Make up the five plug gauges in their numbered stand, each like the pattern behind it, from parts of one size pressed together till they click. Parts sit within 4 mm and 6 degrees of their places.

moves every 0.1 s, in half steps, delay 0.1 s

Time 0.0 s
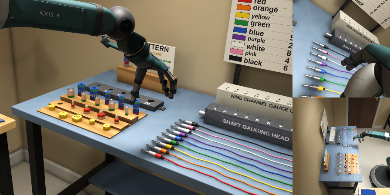C522 R506586458501600499585500553096t515488623i521606624m504606625e407528394

hold
R500496500
R500484500e500484500
R500468500e500466500
R500454500e500456500
R500448500e500456500
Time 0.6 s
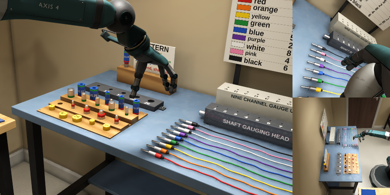C522 R506579458500600499585500552096t515488623i521606624m504606625e407522394

R500450500e500458500
R500458500e500460500
R500460500e500460500
R500460500e500460500
R500460500e500460500
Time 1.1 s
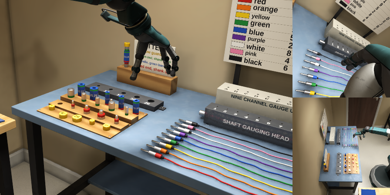C522 R506567458500600499585500552096t515488623i521606624m504606625e407511394

R500462500e500460500
R500472500e500460500
R500486500e500474500
hold
hold
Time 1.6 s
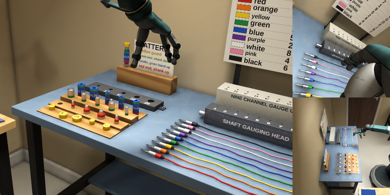C522 R506561458500600499585500552096t515488623i521606624m504606625e407503394

hold
hold
hold
B507500495
B520500486
B535499476
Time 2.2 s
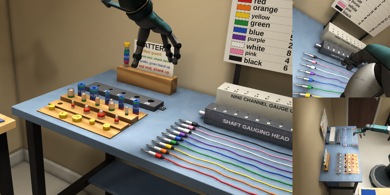C522 R509560458501600500586499551096t515488623i521606624m504606625e409503397

R505504504 B546499468
B553498464
B553498464
B547499468
B536499476
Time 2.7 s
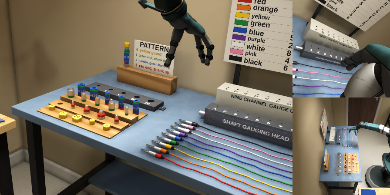C522 R533561464500600499592500540096t515488623i521606624m504606625e426503415

B521500485
R497498497
hold
hold
hold
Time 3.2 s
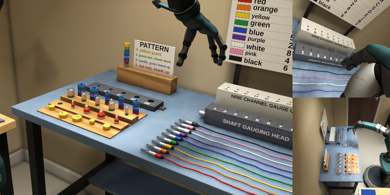C522 R537561464500600499593500537096t515488623i521606624m504606625e430503418

hold
hold
Ri501500500m501500500
Ri502500500
Rm502500500
hold
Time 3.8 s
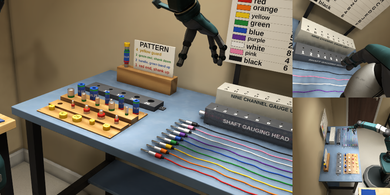C522 R537561464500600499593500537096t515488623i523605624m505606625e429503418

Ri501500500
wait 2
R484510509500498500500t500504501i500494501m500495500
R466522519500494500500t500511501i500485501m500488500
R444532530500490500500i500486501m500488500
R429542537500488500500t500513500i500489500m500488500
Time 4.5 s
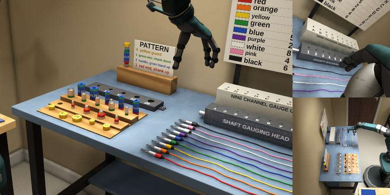C522 R531566468500600499591500541082t515497624i524592626m506597625e425501418

R420548539500486500500t500512500i500489500m500488500
R416548540500486500500t500513500i500489500m500488500
R413548540500484500500t500513500i500489500m500488500
R412548539500484500500t500512500i500489500m500488500
R411546537500484500500t500510500i500488500m500488500
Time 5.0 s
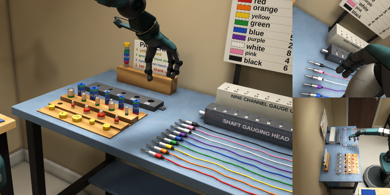C522 R508579477502600499584499554048t515515624i524577626m506579625e414497416

R409546535500484500500t500509500i500494500m500489500
R409546535500482500500t500508500i500494500m500495500
R408546534500482500500t500503500m500496500
R407544532501482502500t500503500
R408542531501482502500t500502499i500497499m500497499
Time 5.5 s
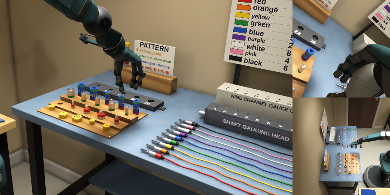C522 R484591486502600500574498567029t515524624i524568626m506569625e405495414

R411540529500482500500t501509498i500495498m500494498
R420536526500482500500t500501500i500501500m501500500
R436528521500486500500m500501501
R455518515501490502500i500503501m500503501
R474510509
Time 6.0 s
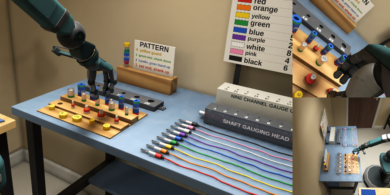C522 R466600491503600500564498577026t515527624i524568625m506567625e402495413

hold
hold
hold
R502504511500498500500
R505514525
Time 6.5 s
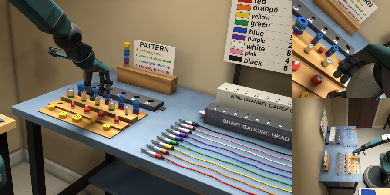C522 R464601492503600501563498577026t515526624i524567625m506568625e403495414

R507538536500496500500
R508562540500496500500
R506572532500496500500
R503570519
R500554506
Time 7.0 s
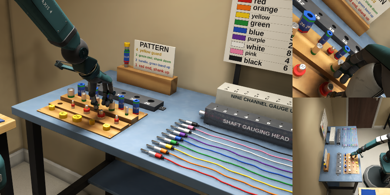C522 R466616501502600500561499579026t515526624i524567625m506568625e413500428

R498538501
R500520500
R500506500
hold
hold
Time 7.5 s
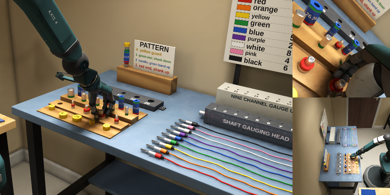C522 R466621501502600501561498579026t515526624i524567625m506568625e415501431

Rt500505500i500495500m500495500
hold
Rt500505500i500495500m500495500
Rt500501500i500499500m500499500
Rt500507498i499496499m500497499
Rt501514496i499493498m500494497
R500498500t502519494i499490497m500492496
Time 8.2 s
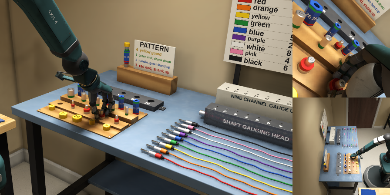C522 R466621501502600501561498579019t515529624i524564626m506564625e415501431

R500482500
R501460502m500491497
R511436509i498490497
R525424523500502500500
R546440542500504500500
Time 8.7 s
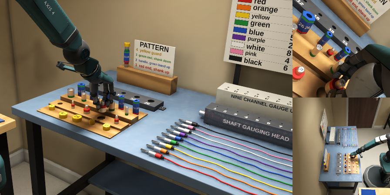C522 R469609503502600501561498579018t515530624i524563626m507563625e412499426

R565464558500504500500
R576488567500504500500
R577504568
R577510568502504499500
R578510567
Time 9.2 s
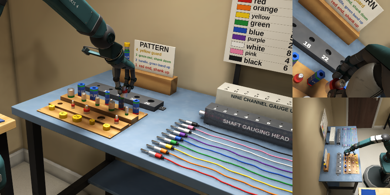C522 R488606521502600500564499577018t515530624i524563625m507563625e423507439

R578512567502502499500
R576516567502502499500
R568526561502502499500
R556534550502502499500
R536534530
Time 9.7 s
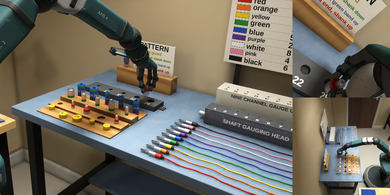C522 R507611538501600500565499576018t515530624i524563625m507563625e437524452

R516532513
R505518503
hold
R500500500
hold
R499500498
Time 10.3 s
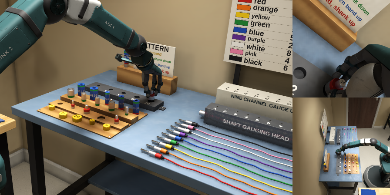C522 R509616539502600501565498576018t515530624i524563625m507563625e439527455

R500504497502500499500
R500508497503500497500
R502512499
R500512500
R500514500
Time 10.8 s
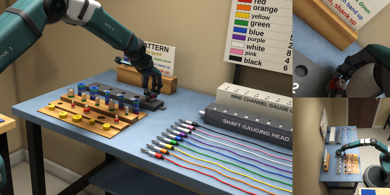C522 R509618539503600502565496576018t515530624i524563626m507563625e439528455

R499516498
hold
R500504500
R500502500
hold
Rt502514496i499493498m499493497
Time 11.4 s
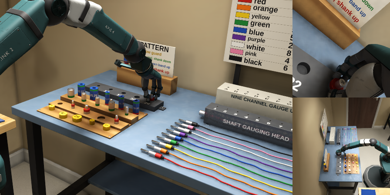C522 R509620539503600502565496576018t515530624i524563626m507563625e439528455

Rt501505499i500498499m500498499
Rt500499500i500501500m500501500
Rt500496500i500503500m500503500
Ri499503500m500503500
R500500500
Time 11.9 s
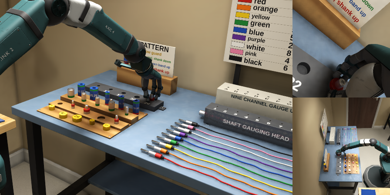C522 R509620539503600502565496576022t515529624i525566626m506566626e439528455

R500494500t500497500i500501500
R500478500
R499458498t500499500i500501500
R486436493
R467426483500498500500
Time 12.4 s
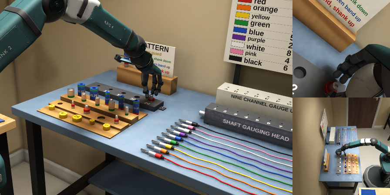C522 R509614539503600502565496576027t515526624i524567626m507568626e438526454

R441442468500496500500
R418470457500494500500
R407490453498492501500
R406500452498492501500
R406502452498492501500
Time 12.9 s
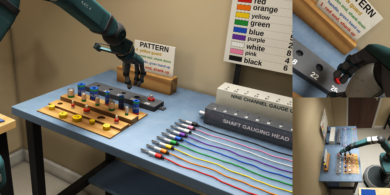C522 R487604527504600503561496579027t515526624i524568626m507568626e423508441

R403502451498490501500
R403504451498490501500
R404506453498490501500
R406518454498490501500
R412532459498490501500
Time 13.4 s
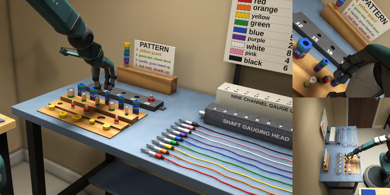C522 R462606514503600503554496584027t515526624i524568626m507568626e410499429

R436554471498492501500
R463570484498496501500
R483564496498498501500
R494544500
R497522500
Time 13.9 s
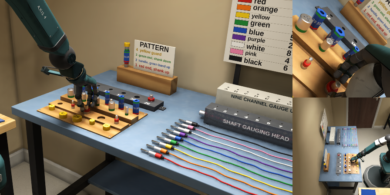C522 R453620509503600502550497587027t515526624i524568626m507568626e411501433

hold
R500500500
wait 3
Rt500504501i500494500m500494500
hold
Ri500494500m500494500
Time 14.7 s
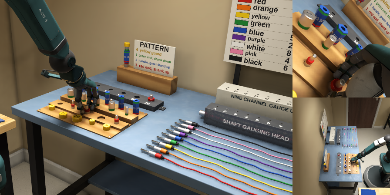C522 R452621509503600502550497587023t515527624i524566626m507565626e411501434

Rt500506500i500494500m500494500
Rt500506499i500493499m500499499
Rt500502499i500498499m500498499
Rt501508497i499496498m499495497
Rt501515495i498493497m499492496
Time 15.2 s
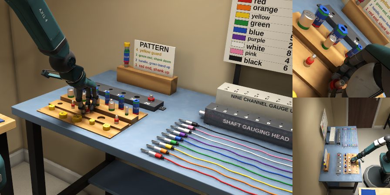C522 R452621509503600502550497587016t515530625i525561626m507562626e411501434

Rt501514496m499492497
Rm500493498
R500490500m500494498
R500472500i498492498
R508448506t501514496m500493497
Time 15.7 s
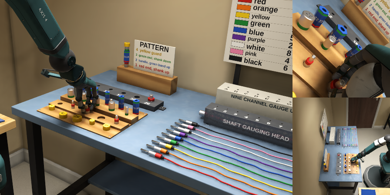C522 R452619509503600502550497587014t515531624i524561625m506560625e410500432

R521428519500502500500
R540432534500504500500
R557454551500506500500t501517495i499491497
R570480564500506500500t502518494i499490496m500492496
R577496568500506500500
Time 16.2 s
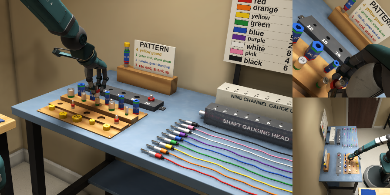C522 R464605520502600502553497585013t515532624i524560626m506560625e412501433

R578504567500506500500t502518494
R578508567502506499500
R578510567
R577512566502504499500
R572518562502504499500
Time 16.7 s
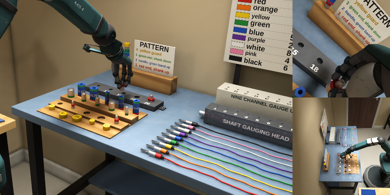C522 R486607539502600501557498582013t515532624i525560625m507560625e426514449

R562530555502504499500
R545536538
R525536520
R509526508
R501512502
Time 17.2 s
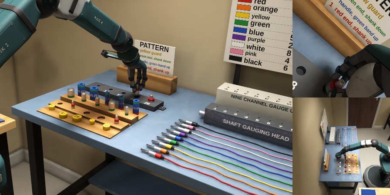C522 R496615548502600501558498581013t515532624i525560625m507560625e433526457

hold
hold
R502504499
R502510499
R502512499
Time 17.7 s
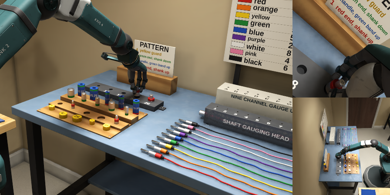C522 R496617548503600502559497581013t515532624i525560625m507560625e433526457

R500512500
R500514500
R500516500
R500510500
hold
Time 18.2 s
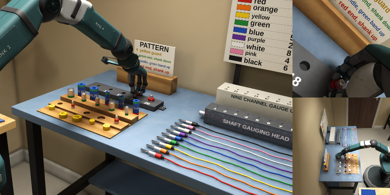C522 R496620548503600502559497581013t515532624i525560625m507560625e434527458

hold
Rt501509498i499495499m499496499
Rt501500500i500499500m500499500
Rt500498500i500502500m500502500
Rt500496500i500503500m501504500
hold
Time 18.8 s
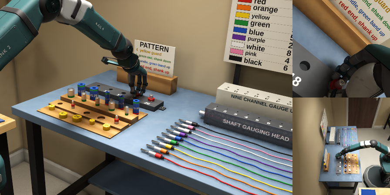C522 R496620548503600502559497581018t515530624i525562626m507563625e434527458

hold
hold
Rt500498500
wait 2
R500498500
hold
R500488500t500500501i500501499
R500470500t500501500i499501499m499501499
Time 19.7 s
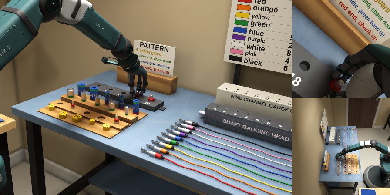C522 R496619548503600502558497581022t515527624i525564625m507565626e434527458

R498450494i499502500m499501500
R497430484
R490432461500502500500
R481454432502504499500
R474478411502506499500
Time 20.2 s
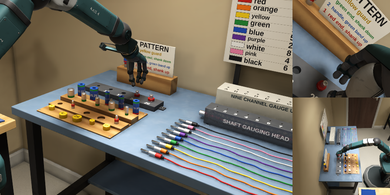C522 R494604539504600503560496580023t515528624i524566625m506566626e429516449

R472494406500506500500
R473502404498508501500
R473504404500508500500
R474506401500508500500
R474508401500508500500
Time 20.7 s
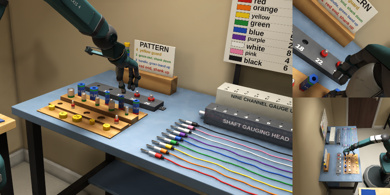C522 R486604513505600504565494576023t515528624i524566625m506566626e419503433

R475516403498510501500
R476528407498510501500
R482544426500508500500
R489562457
R497564481
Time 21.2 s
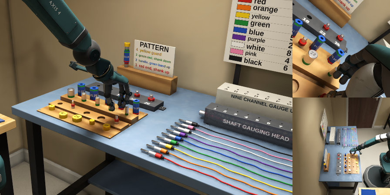C522 R480614493505600504571493571023t515528624i524566625m506566626e416499425

R502550493
R502530496500500500500
R502512499
hold
hold
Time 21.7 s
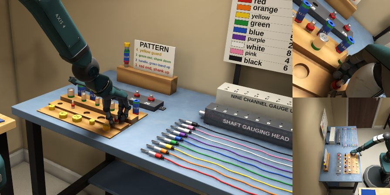C522 R480621492505600504571494570023t515528624i524566625m506566626e420502429

hold
Rt500505500i500495500m500494500
hold
Ri500494500m500494500
Rt500504500i500494500m500494500
Rt500504500i500494500m500494500
Ri500494499m500494499
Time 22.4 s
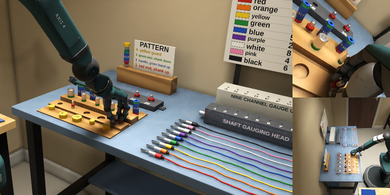C522 R480621492505600504571494570009t515534624i524558626m507557626e420502429

Rt500502499i499498499m500498499
Rt501509497i498496498m499496497
Rt502517494i498493497m499493496
Rt502518494i498492497m499492496
R500490500i498491497
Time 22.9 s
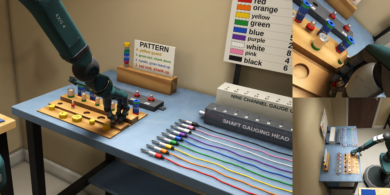C522 R480621492505600503571494570006t516536624i524557625m506556625e420502429

R498470501m500492496
R497450515500498500500t501516494
R494434539500492500500
R491440566500488500500
R486464588500486500500
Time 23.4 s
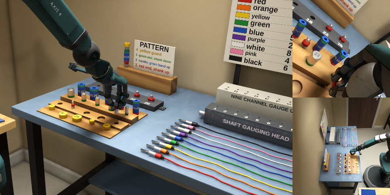C522 R479608500505600504567494574005t516536624i524557625m506556625e414499426

R482484602500484500500
R480494606500484500500
R480498606502484499500
R479500608503486500500
R479500608503486500500
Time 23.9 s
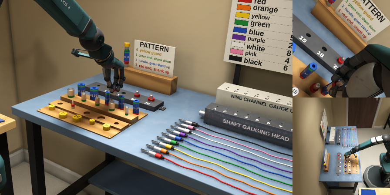C522 R474606528504600504555494583005t516536624i524557626m506556625e418506440

R480500606502486499500
R480502606503488500500
R480504609503488500500
R481514601503490500500
R485530584503492500500
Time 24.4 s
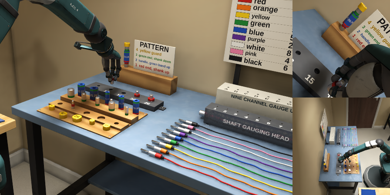C522 R470607556504600505546494589005t516536624i524557626m506556625e421517456

R488540560503494500500
R493542532
R496530511
R500512503t500516494
R500504500502500499500
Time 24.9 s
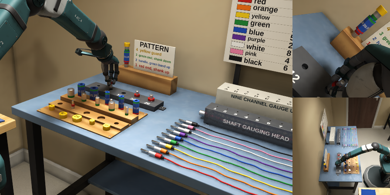C522 R468616565504600506543493590005t516536624i524557626m506556625e423525463

hold
hold
R500500500
R502504499499498498500
R502506499
R500506500500500500500
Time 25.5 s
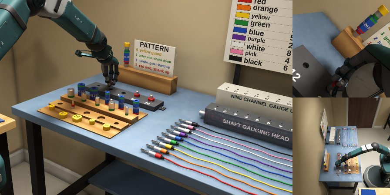C522 R468617565504600506542493590005t515536624i524557625m506556625e423525463

R500508500
R500510500
R500514500
R500516500
R500512500
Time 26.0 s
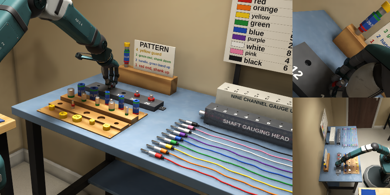C522 R468619565504600506543493590005t515536624i524557626m506556625e423526464

hold
hold
Rt500508497i499495498m500496498
R500500500t500499500i500499500m500499500
Rt500498500i500502500m500502500
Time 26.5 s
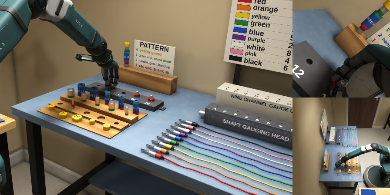C522 R468620565504600506543493590006t515536624i524557626m507556625e423527465

Rt500497500i500503500m500503500
hold
hold
hold
hold
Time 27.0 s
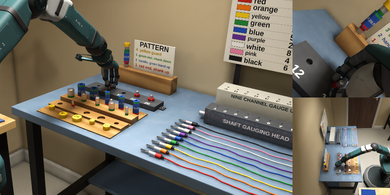C522 R468620565504600506543493590012t515533623i524560626m507560625e423527465

R500498500
hold
R500486500t500501500
R500470500
R499448496i500501500m500502500
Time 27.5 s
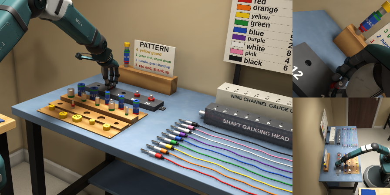C522 R468617565504600506542493590012t515533624i524560626m507560625e423526464

R495426491t500500501
R482426470t500499501
R465448443500498500500
R452474425
R448492418500498500500
